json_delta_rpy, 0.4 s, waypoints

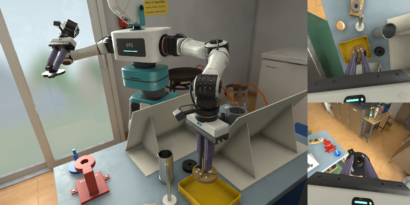R 501 -196 373, 73 18 -66, 24 -97 0, 39. L 507 578 128, 0 0 -100, -47 -88 0, 17. Base. Camera 988 761 574, -73 -55 -41, -57 82 -8

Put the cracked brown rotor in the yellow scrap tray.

{"right": {"position": {"x": -0.3, "y": 0.0, "z": 0.6}, "grip": 0.24}, "left": {"position": {"x": -1.9, "y": -0.3, "z": -38.3}, "rotation": {"roll": -0.5, "pitch": -0.1, "yaw": 0.0}, "grip": 0.09}}
